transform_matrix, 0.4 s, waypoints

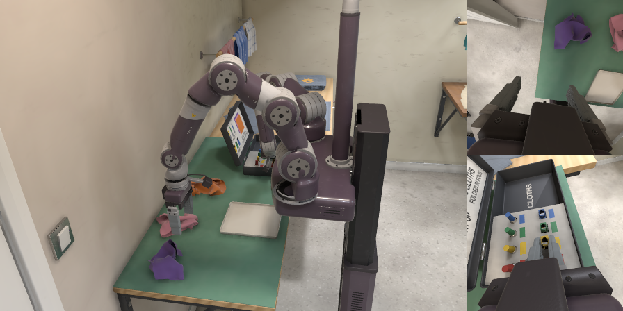R 246 -553 74, 2 -74 -68, -100 -3 1, 17. L 391 267 291, 0 0 -100, 0 -100 0, 94. Base. Camera -45 1204 1040, 24 -85 -47, -97 -24 -6
right matrix: 0.027 -0.999 0.020 0.246 -0.675 -0.033 -0.737 -0.553 0.737 0.007 -0.676 0.074; gripper: 0.017
left matrix: 1.000 0.000 -0.002 0.391 0.000 -1.000 0.000 0.267 -0.002 0.000 -1.000 0.291; gripper: 0.094
base: 0.000 0.000 0.000

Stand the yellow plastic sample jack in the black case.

right matrix: 0.027 -0.999 0.020 0.247 -0.676 -0.033 -0.736 -0.554 0.737 0.006 -0.676 0.066; gripper: 0.010
left matrix: 1.000 0.000 -0.001 0.391 0.000 -1.000 -0.001 0.267 -0.001 0.001 -1.000 0.291
